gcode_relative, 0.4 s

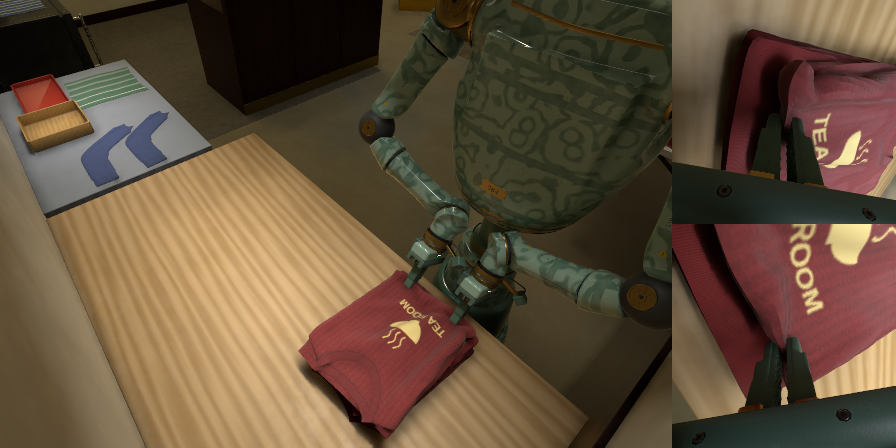R 277 -61 93, 50 -1 -86, 86 -5 50, 7. L 271 82 94, 49 -1 -87, 87 -4 49, 7. Base. Camera 815 260 949, -45 -52 -73, -76 65 0

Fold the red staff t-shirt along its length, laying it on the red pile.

T1 G91 G1 X-3.9 Y-0.5 Z-2.5 A0.2 B-0.6 C0.0 S6.3
T2 G91 G1 X-3.6 Y0.8 Z-2.0 A-0.1 B-0.2 C0.0 S6.4
